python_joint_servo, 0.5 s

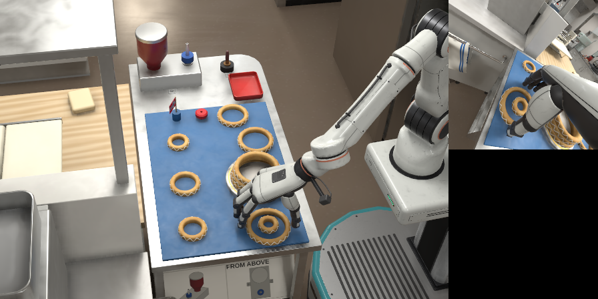R joints -27 8 114 -55 42 62, 607 191 961, 1 0 -100, 97 -26 1, 125, tips 22 -6 177, 30 141 178, 6 141 178, -17 141 172, -39 141 149. Torso joints 472. Base. Camera 1013 1255 2384, -18 -68 -71, -97 24 1
arm.servo_j([-0.464, 0.141, 1.992, -0.953, 0.728, 1.085])
arm.gripper.move(0.125)
arm.move_thumb(0.022, -0.006, 0.177)
arm.move_index(0.030, 0.141, 0.178)
arm.move_middle(0.006, 0.141, 0.178)
arm.move_ring(-0.017, 0.141, 0.172)
arm.move_little(-0.039, 0.141, 0.149)
torso.move(0.472)
base.move(0.000, 0.000, 0.000)

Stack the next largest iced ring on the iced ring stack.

arm.servo_j([-0.466, 0.158, 2.007, -0.979, 0.701, 1.134])
arm.gripper.move(0.111)
arm.move_thumb(0.022, 0.002, 0.177)
arm.move_index(0.030, 0.134, 0.178)
arm.move_middle(0.006, 0.131, 0.178)
arm.move_ring(-0.017, 0.129, 0.172)
arm.move_little(-0.039, 0.147, 0.145)
